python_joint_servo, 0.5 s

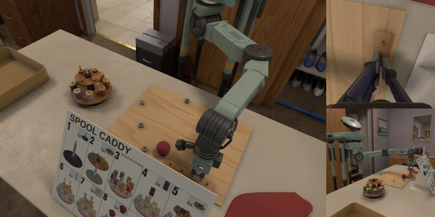R joints -57 97 90 63 84 93 75, 813 274 48, 0 -1 -100, 99 16 0, 3. Torso joints 592. Base. Camera 1168 325 709, -60 -32 -73, -52 85 5
arm.servo_j([-0.990, 1.687, 1.572, 1.098, 1.462, 1.622, 1.301])
arm.gripper.move(0.003)
torso.move(0.592)
base.move(0.000, 0.000, 0.000)

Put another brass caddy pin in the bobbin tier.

arm.servo_j([-1.023, 1.746, 1.529, 1.225, 1.415, 1.668, 1.198])
arm.gripper.move(0.000)
